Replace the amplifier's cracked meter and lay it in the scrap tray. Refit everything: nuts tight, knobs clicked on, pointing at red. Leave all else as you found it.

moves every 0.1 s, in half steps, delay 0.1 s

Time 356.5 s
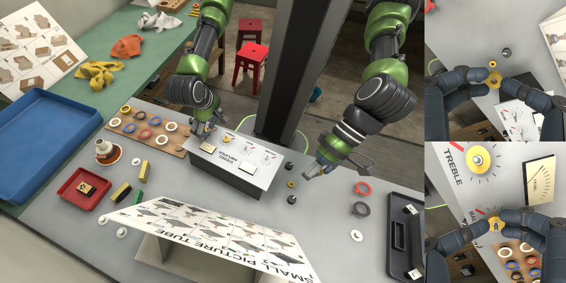C555 R491647364499600500422499438012t500485629i512513630m488514630e505559432 L564635318500600500416500445013t500515630i512484631m488486631e612567409

R499500502498644496500
R499500502497644498500
R499502502497644498500
R499502502498644499500
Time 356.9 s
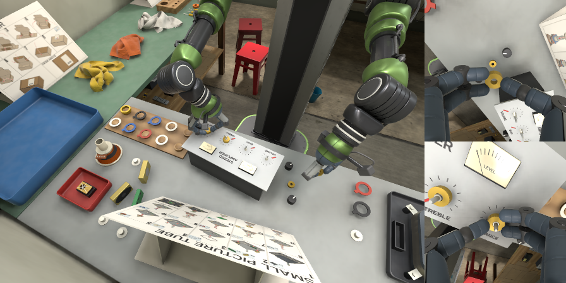C555 R491647364499600501401499516012t500485629i512513630m488514631e508564445 L564635318500600500416500445013t500515630i512484631m488486631e612567409

R499502502498644499500
R499502502497642500500
R499500502497634500500
R498502503497624500500
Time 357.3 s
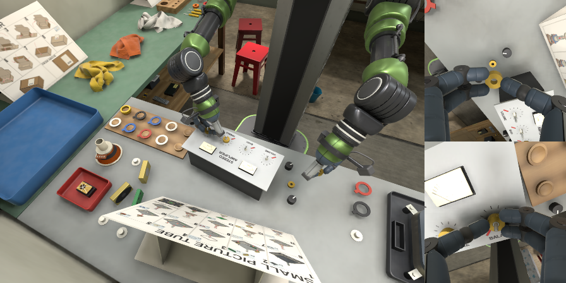C555 R491647363500600502446498584012t500485629i512513630m488514631e514566457 L565635318500600500416500445013t500515630i512484631m488486631e612567409

R499500502496598499500
R499500502494560501500
hold
Rt500504498
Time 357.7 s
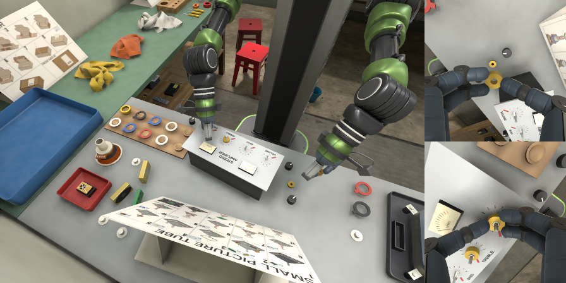C555 R491647363501600500495500600012t500485629i512513630m488514631e516567461 L564635318500600500416500445013t500515630i512484631m488486631e612567409

Rt500503499i500497498m500496498
hold
Rt500502499m500497498
R499502502500498500500t500501499i500499499m500499499
R500502503500490500500t500499500i500501500m500501500
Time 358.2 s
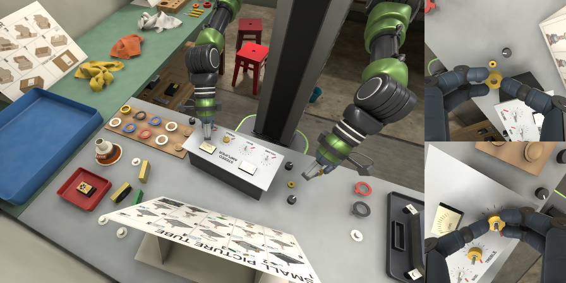C555 R491647363500600500496500600013t500484629i512514630m488515631e516567462 L564635318500600500416500445013t500515630i512484631m488486631e612567409

R500502503500460500500t500498500i500502500m500502500
R499502504500424500500t500497500i500503500m500503500
R499502504500394500500t500496500i500504500m500505500
R500500503500376500500t500495500i500505500m500505500
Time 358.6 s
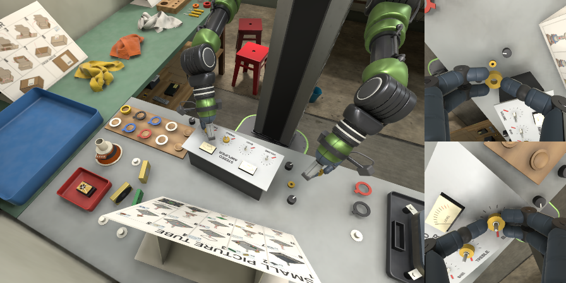C555 R491647364500600500462499593019t500481629i512517631m488518631e515566459 L564635318500600500416500445013t500515630i512484631m488486631e612567409

R500500503498366499500t500495500i500504500
R499500502498362499500t500498500
R500500503500362497500
R500500503501362498500
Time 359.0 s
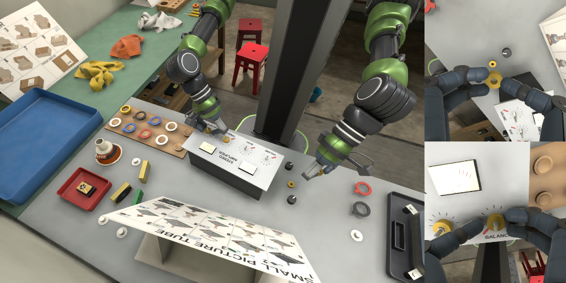C555 R491647363499600499408500538027t500477629i512521631m488521631e509564448 L564635318500600500416500445013t500515630i512484631m488486631e612567409

R499500504503362500500
R499500504503362500500
R499500504502362501500
R499500504502362501500
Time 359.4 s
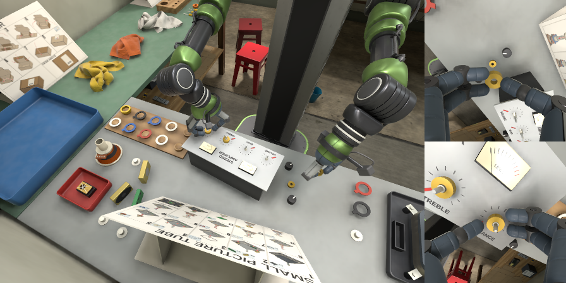C555 R491647364500600499408500460027t500477629i512521631m488521631e505560434 L564635318500600500416500445013t500515630i512484631m488486631e612567409

R499500504502362501500
R498500506502362501500
R499500504502362501500
R499500504502362501500
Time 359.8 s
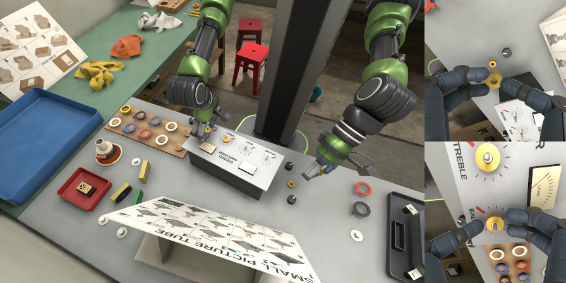C555 R491647364501600499465499406027t500477629i512521631m488521631e506557427 L564635318500600500416500445013t500515630i512484631m488486631e612567409

R499500504502362501500
R499500504500362503500
R499500504500362503500
R499500504500362503500
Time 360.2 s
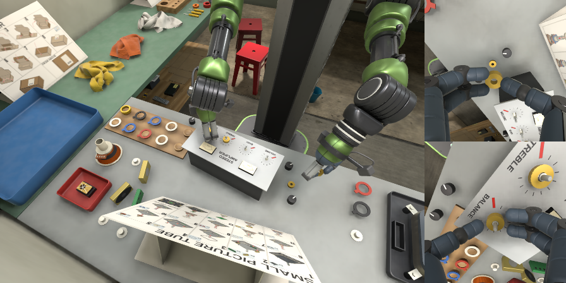C555 R491647364501600499544499410027t500477629i512521631m488521631e511559430 L564635318500600500416500445013t500515630i512484631m488486631e612567409

R499500504500362503500
R499500504499362502500
R499500502499362502500
R499502502499362502500
